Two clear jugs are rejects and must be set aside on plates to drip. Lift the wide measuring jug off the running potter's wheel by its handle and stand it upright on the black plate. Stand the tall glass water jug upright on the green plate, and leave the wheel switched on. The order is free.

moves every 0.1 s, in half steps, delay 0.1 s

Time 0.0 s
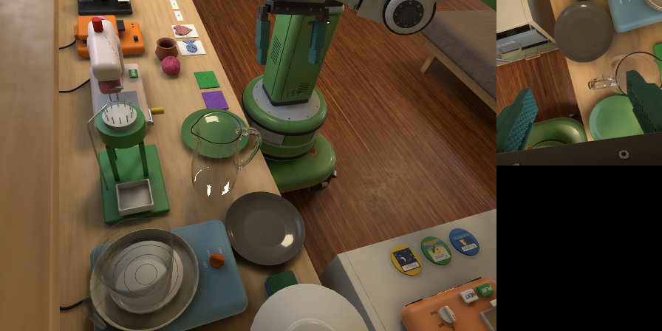C550 R529588386508592462403499477094e518577478

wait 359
R489510493500516500500
R475522484500532500500
R466532477500548500500
R460536472500556500500
R456538472500562500500
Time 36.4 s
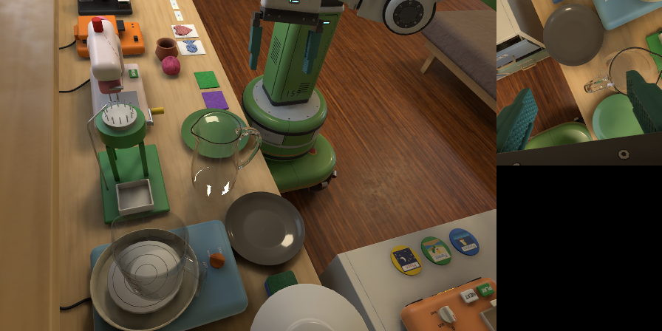C550 R524593382499592462400499502094e518576477

R454540470500566500500
R454542470500568500500
R454542472500568500500
R456540474500564500500
R460540476500560500500
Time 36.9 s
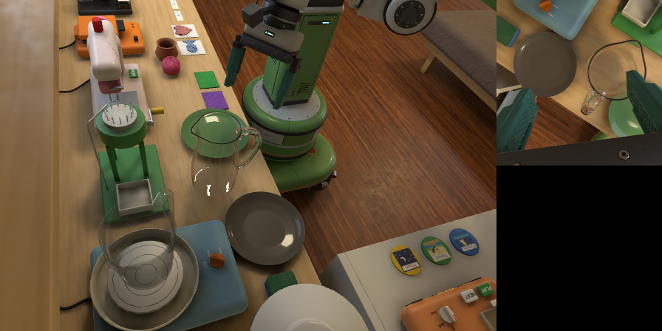C550 R511605374476593470422500562094e517573470

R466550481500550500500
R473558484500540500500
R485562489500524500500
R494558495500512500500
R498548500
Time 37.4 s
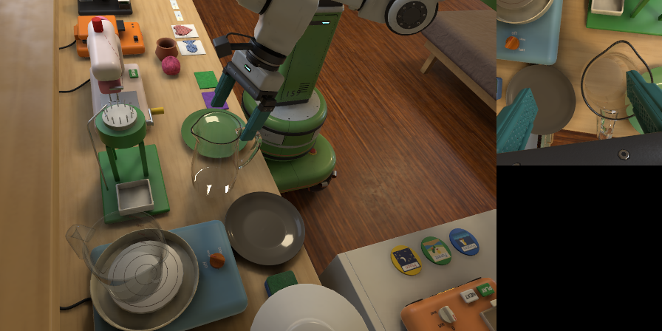C550 R505618370469593479444500583094e516577464

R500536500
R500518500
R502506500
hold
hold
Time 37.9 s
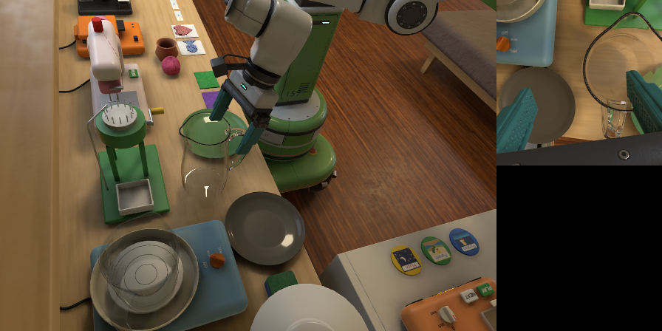C550 R505624370469593479444500583094e515580464

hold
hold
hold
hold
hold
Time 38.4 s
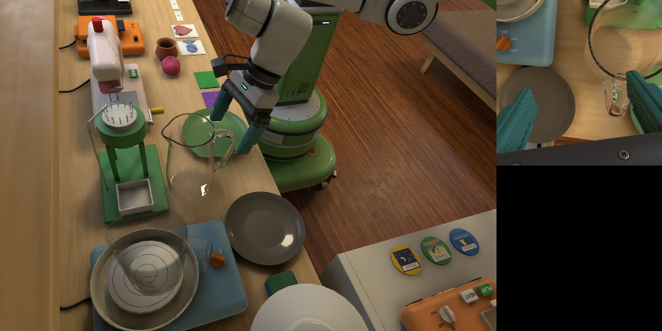C550 R505624370469593479444500583094e515580464

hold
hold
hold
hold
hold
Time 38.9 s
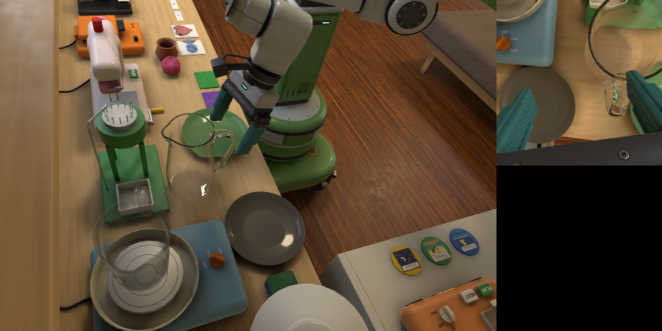C550 R505624370469593479444500583094e515580464

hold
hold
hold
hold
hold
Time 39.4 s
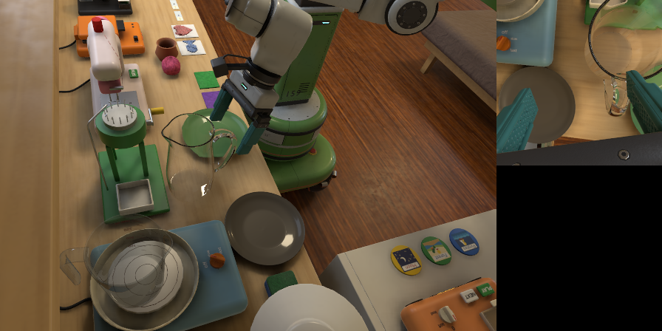C550 R505624370469593479444500583094e515580464

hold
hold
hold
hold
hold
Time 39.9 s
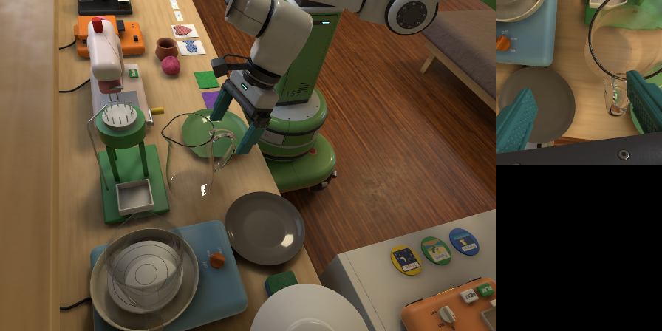C550 R505624370469593479444500583094e515580464

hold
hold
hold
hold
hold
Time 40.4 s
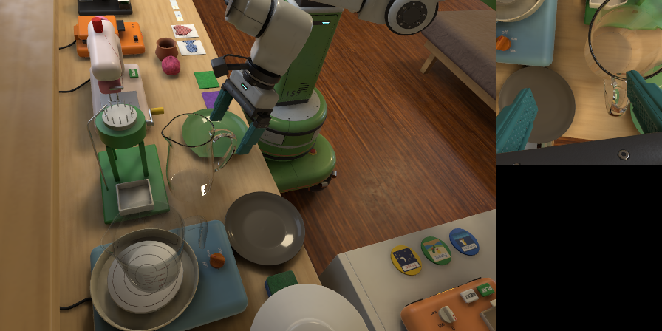C550 R505624370469593479444500583094e515580464

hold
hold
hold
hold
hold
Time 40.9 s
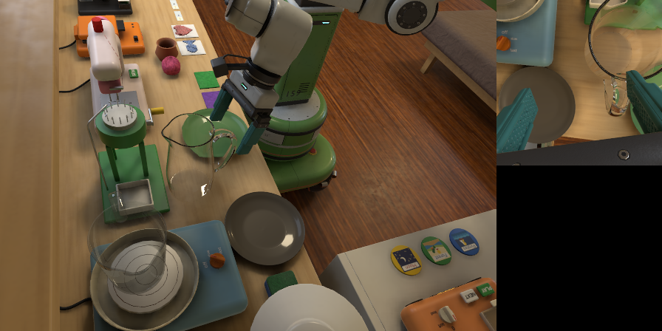C550 R505624370469593479444500583094e515580464

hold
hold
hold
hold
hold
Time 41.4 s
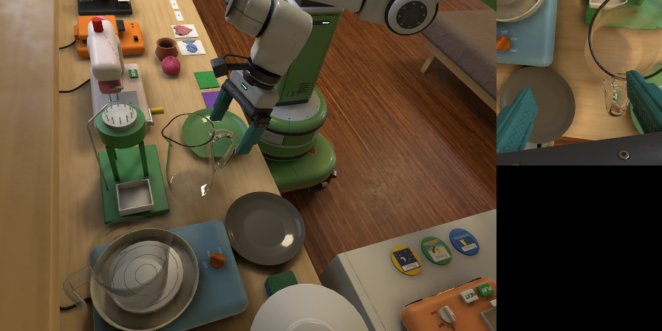C550 R505624370469593479444500583094e515580464

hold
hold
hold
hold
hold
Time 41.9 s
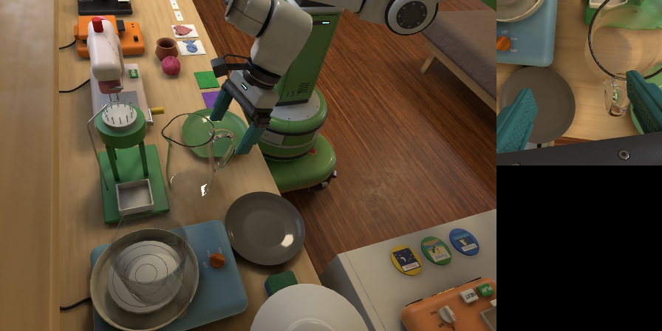C550 R505624370469593479444500583094e515580464

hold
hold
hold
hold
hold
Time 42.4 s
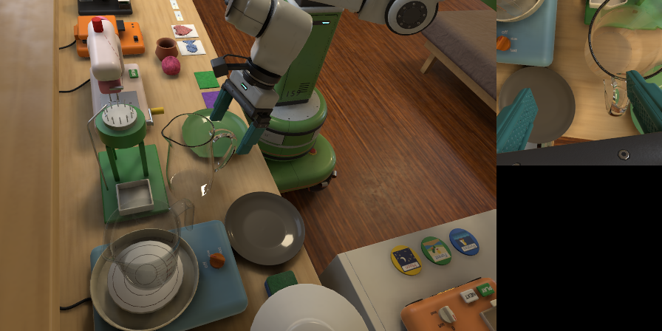C550 R505624370469593479444500583094e515580464

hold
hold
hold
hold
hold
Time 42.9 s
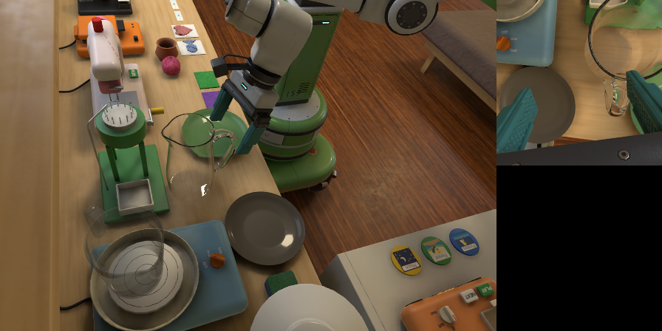C550 R505624370469593479444500583094e515580464

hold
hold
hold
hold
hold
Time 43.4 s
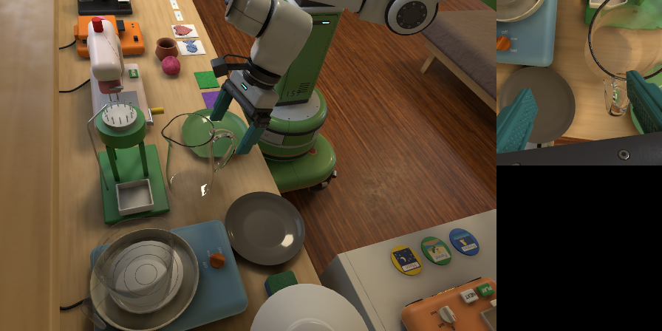C550 R505624370469593479444500583094e515580464

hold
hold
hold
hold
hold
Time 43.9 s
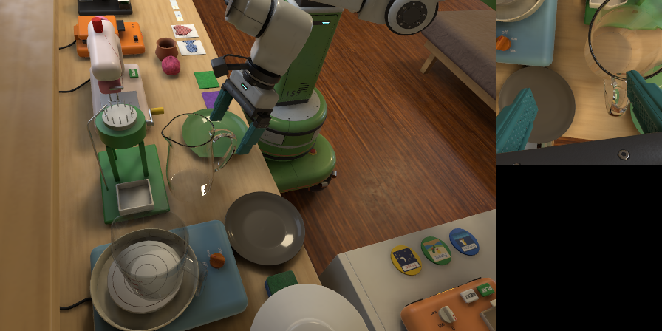C550 R505624370469593479444500583094e515580464

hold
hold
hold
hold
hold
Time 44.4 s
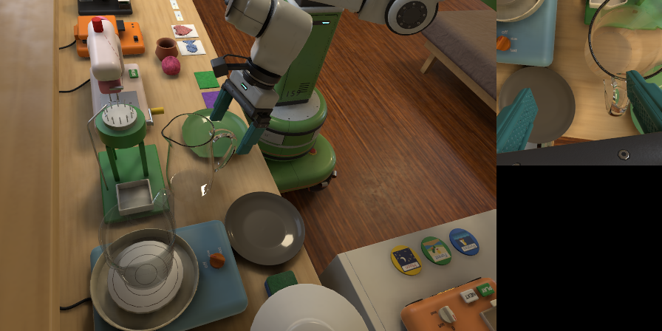C550 R505624370469593479444500583094e515580464

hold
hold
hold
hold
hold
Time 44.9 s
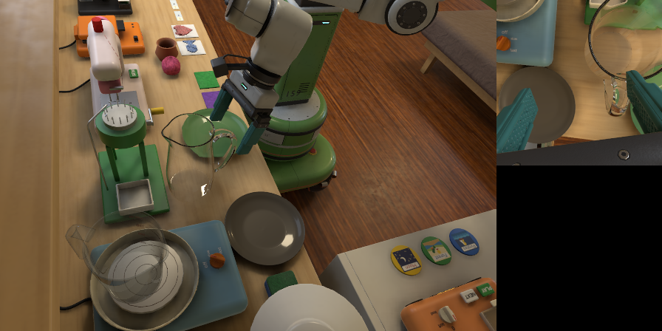C550 R505624370469593479444500583094e515580464

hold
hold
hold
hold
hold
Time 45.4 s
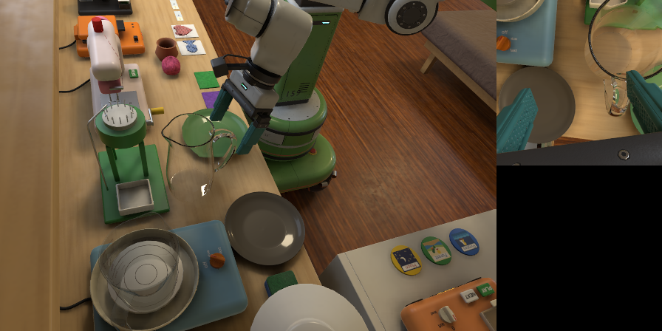C550 R505624370469593479444500583094e515580464

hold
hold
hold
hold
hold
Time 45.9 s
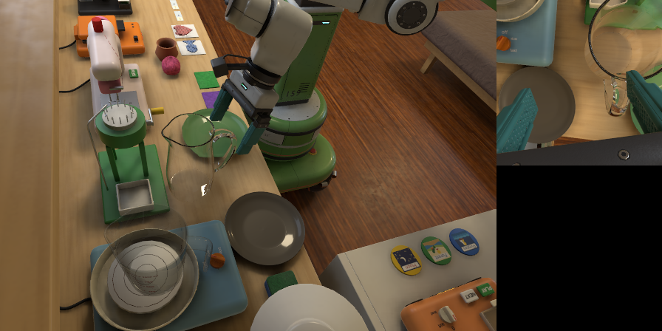C550 R505624370469593479444500583094e515580464

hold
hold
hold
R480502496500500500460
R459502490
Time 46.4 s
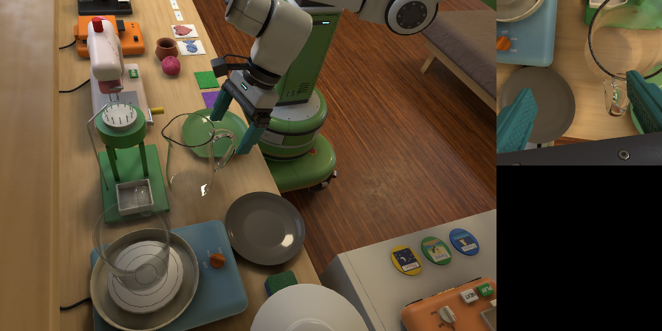C550 R505624370469593479444500583094e515580464

R441504487
R435508484
R447528487
R467548491
R484556497
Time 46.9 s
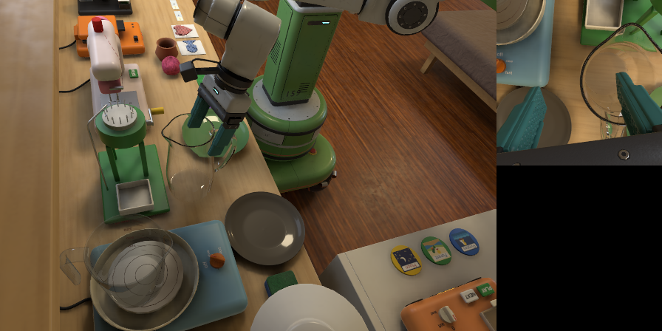C550 R491629367469593480444500583065e515584461

R496552500
R500544500
R502538500
R500530500
R500520500
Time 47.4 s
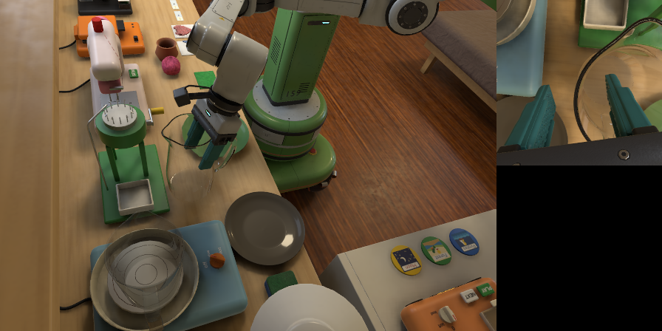C550 R490641366469593479444500583054e516590461

R500510500
hold
hold
R500500500500500500460
R500500500500500500460
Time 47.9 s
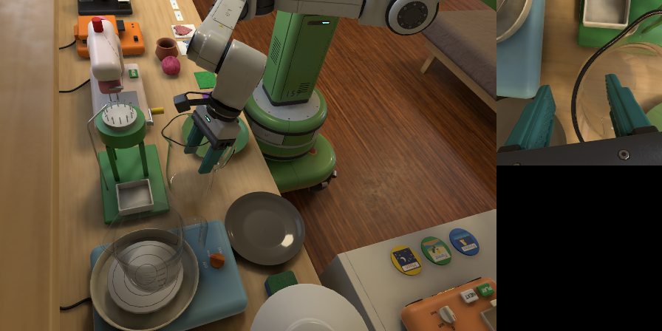C550 R490643366469593479444500583054e516590461

R500500500500500500460
R500498500500500500460
R500498500500500500460
R500500500500500500466
hold
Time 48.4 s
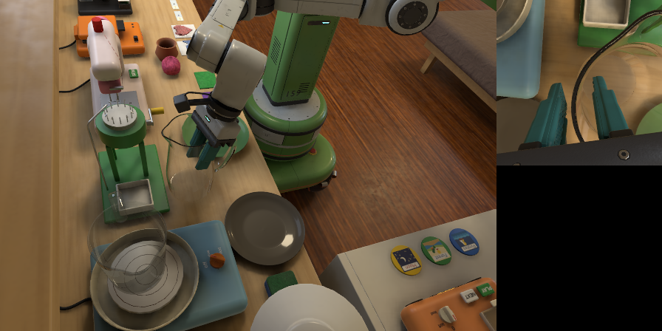C550 R490643366469593479444500583021e516590461

hold
R502500500
hold
R502496498e502510504
R502488498
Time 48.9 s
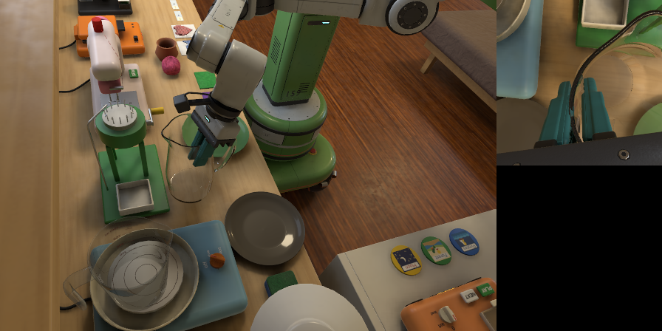C550 R489643367468593481444498583012e516590460

R504474496
R502458500
R500448502
R500444502
R500452500
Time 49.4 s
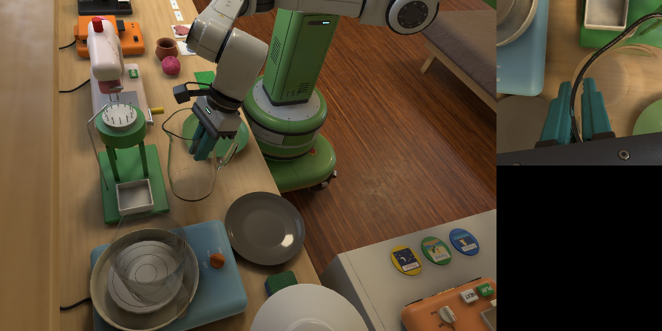C550 R490635366470593479444501583011e515587461

R500464500
R500480500
R500488502
hold
R502494502
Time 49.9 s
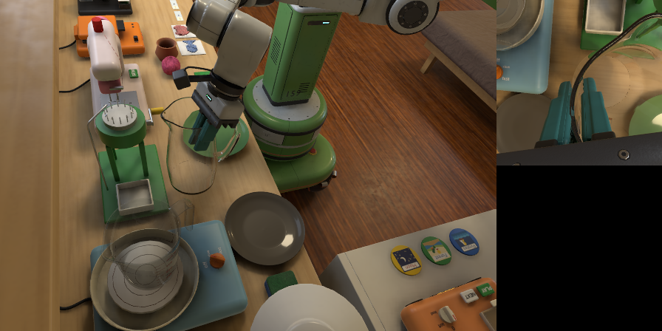C550 R490630366469593478444501583011e515584461

R502494502504500502500
hold
hold
hold
hold
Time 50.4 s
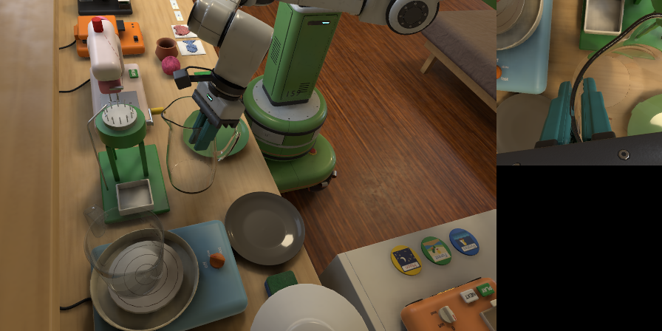C550 R490630366469593479444500583011e515584461

hold
hold
hold
hold
hold
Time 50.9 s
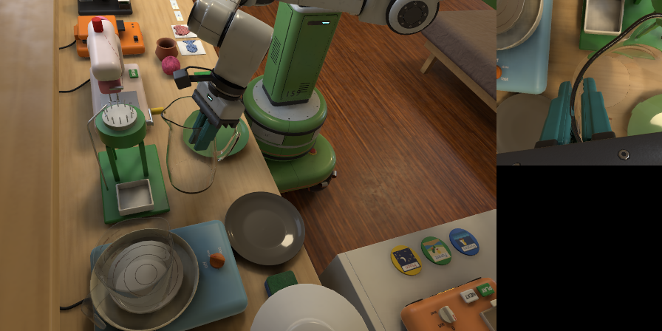C550 R490630366469593479444500583011e515584461

hold
hold
hold
hold
hold
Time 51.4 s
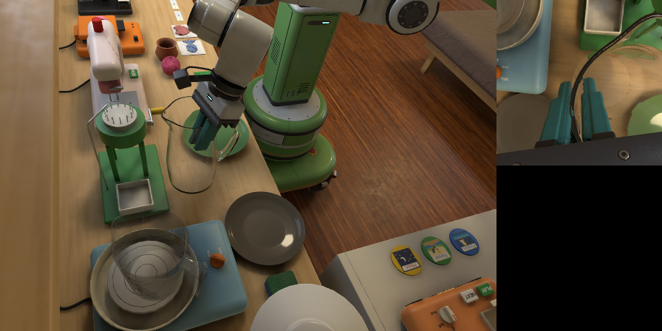C550 R490630366469593479444500583011e515584461

hold
hold
hold
hold
hold
